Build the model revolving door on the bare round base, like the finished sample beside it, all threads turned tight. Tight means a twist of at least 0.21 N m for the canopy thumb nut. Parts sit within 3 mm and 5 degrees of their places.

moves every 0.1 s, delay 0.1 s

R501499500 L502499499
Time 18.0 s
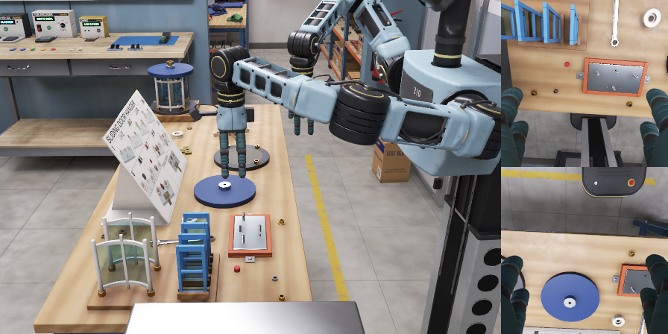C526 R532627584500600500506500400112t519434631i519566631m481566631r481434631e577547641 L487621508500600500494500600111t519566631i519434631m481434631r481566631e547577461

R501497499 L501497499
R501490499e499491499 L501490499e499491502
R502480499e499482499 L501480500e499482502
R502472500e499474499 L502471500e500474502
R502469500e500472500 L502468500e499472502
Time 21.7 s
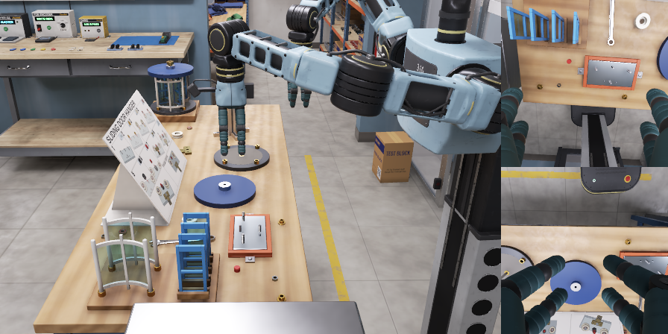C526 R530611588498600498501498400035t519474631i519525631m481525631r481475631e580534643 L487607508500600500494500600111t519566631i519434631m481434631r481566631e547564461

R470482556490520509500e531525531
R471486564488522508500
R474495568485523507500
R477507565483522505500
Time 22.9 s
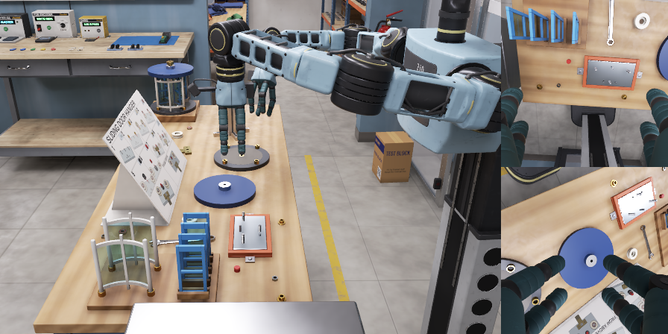C526 R503632614491588453465454419035t519474631i519525631m481525631r481475631e584587662 L487607508500600500494500600111t519566631i519434631m481434631r481566631e547564461

R476525424513474499500e429507454
R479515432517474502500e435493452
R480507444521476505500e444482452
R481500457523479507500e453475454
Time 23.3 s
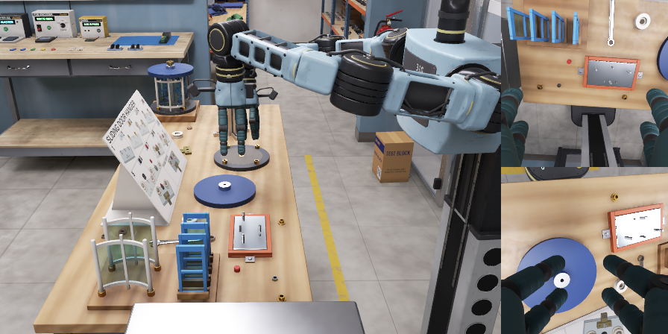C526 R495641590506594465489466407035t519474631i519525631m481525631r481475631e561593649 L486607508500600500493500600111t519566631i519434631m481434631r481566631e547564461

R482494470523483508500e462471458
R484491480521486508500e471474463
R487490488517490507500e480477470 Le499502502
R490491493513493505500e487482479
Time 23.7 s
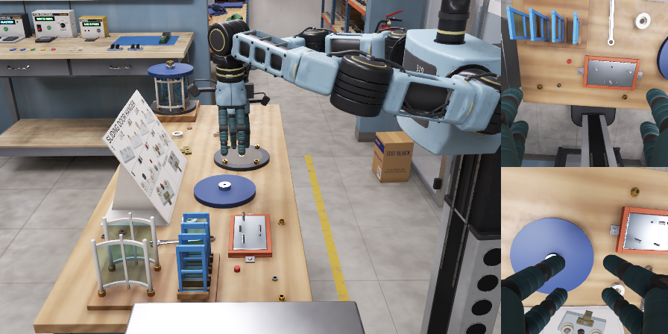C526 R488640581504600491510491401035t519474631i519525631m481525631r481475631e547584636 L487607508500600500494500600111t519566631i519434631m481434631r481566631e547564461

hold
R498497499
R500498499501500501500
R501499500
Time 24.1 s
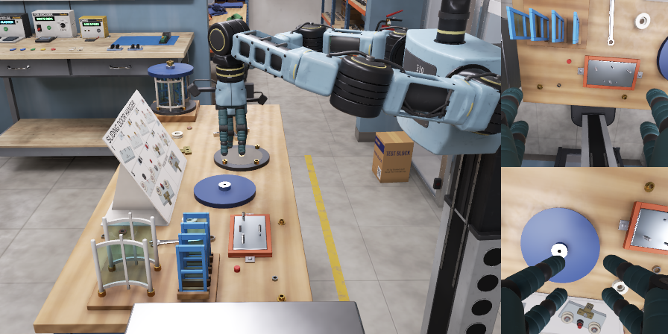C526 R486638580501600500515500401035t519474631i519525631m481525631r481475631e543579630 L487607508500600500494500600111t519566631i519434631m481434631r481566631e547564461

hold
hold
hold
B504497495
B510492487
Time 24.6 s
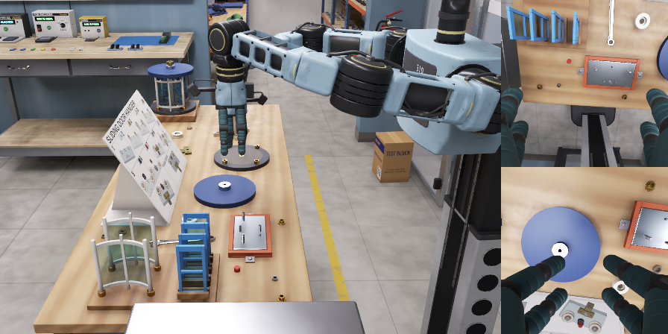C526 R486638580500600500515500401035t519474631i519525631m481525631r481475631e543579630 L487607508500600500494500600111t519566631i519434631m481434631r481566631e547564461

B519485476
R498502503 B526478465
B533472455
B539466447
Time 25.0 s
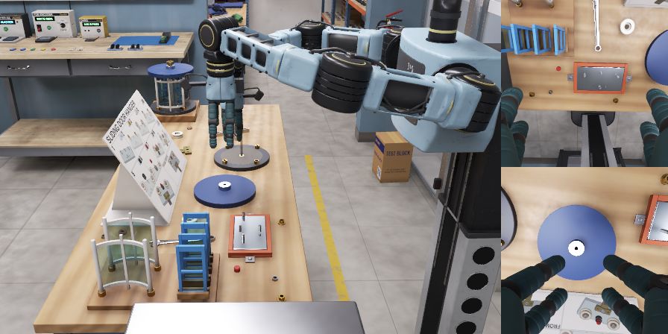C526 R482637592500600501509501400035t519474631i519525631m481525631r481475631e542579640 L479607520500600501500499600111t519566631i519434631m481434631r481566631e535564471

B544462441
B547459436
B549457433
B550455432
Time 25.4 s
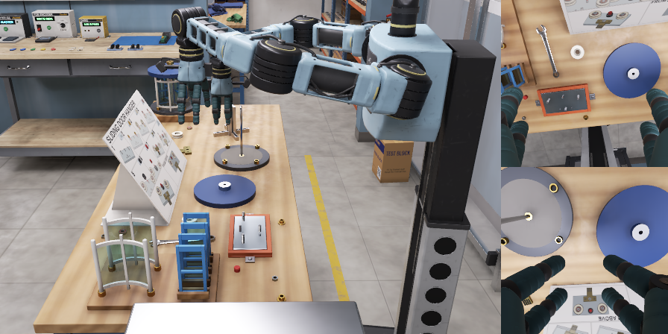C526 R474638630500600500492500400035t519474631i519525631m481525631r481475631e542579667 L459607560500600500516500599111t519566631i519434631m481434631r481566631e507564501

B549456433
B547458435
B545461438
B541464444
